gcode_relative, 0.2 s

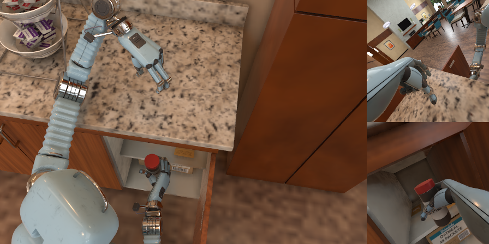R 471 200 645, -18 92 -36, 96 25 15, 44, tips 16 58 127, 25 118 128, 6 120 128, -11 127 122, -28 126 106. L 559 281 1054, -1 -1 -100, -26 97 0, 70, tips 16 -45 128, 26 -132 127, 7 -132 127, -9 -63 71, -21 -60 63. Camera 264 -251 1841, 32 39 -86, 81 -59 4

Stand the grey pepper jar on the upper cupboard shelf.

T1 G91 G1 X32.3 Y30.7 Z-18.1 A0.0 B0.0 C0.0 S29.7
T2 G91 G1 X0.0 Y0.0 Z0.0 A0.0 B0.0 C0.0 S70.8
